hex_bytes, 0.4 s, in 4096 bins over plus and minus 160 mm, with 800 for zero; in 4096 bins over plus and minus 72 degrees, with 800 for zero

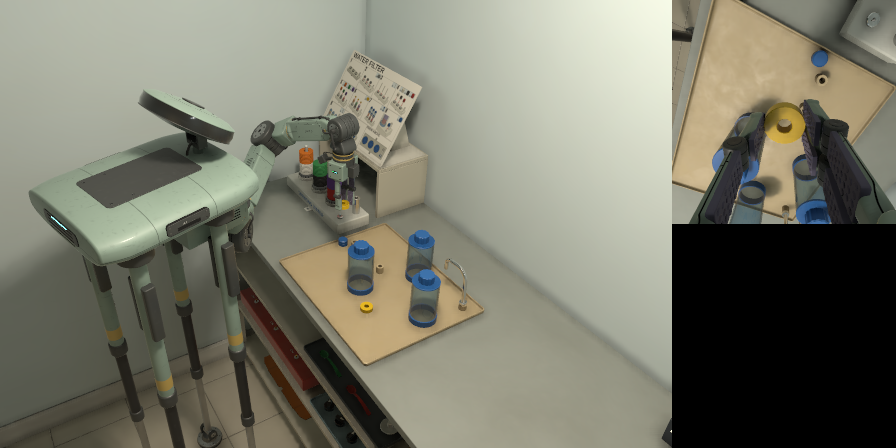R 21 1010 1573, 0 100 -1, 56 0 83, 36. Base. Camera 1243, 0 57 82, 100 0 0

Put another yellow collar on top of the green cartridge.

B9FB42834800800800BFF800800800
